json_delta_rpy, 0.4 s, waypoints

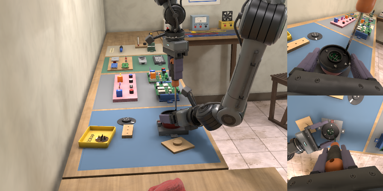R 329 8 201, -2 -1 -100, 31 -95 1, 33. L 343 37 57, 43 -85 -31, -89 -45 0, 81. Base. Camera 505 1181 544, -5 -94 -33, -100 7 -4

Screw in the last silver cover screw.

{"right": {"position": {"x": -0.4, "y": -1.2, "z": -4.0}, "rotation": {"roll": 0.0, "pitch": -0.1, "yaw": -55.7}, "grip": 0.21}, "left": {"position": {"x": -0.5, "y": 0.5, "z": 0.0}, "rotation": {"roll": 0.1, "pitch": 0.0, "yaw": 0.0}, "grip": 0.76}}
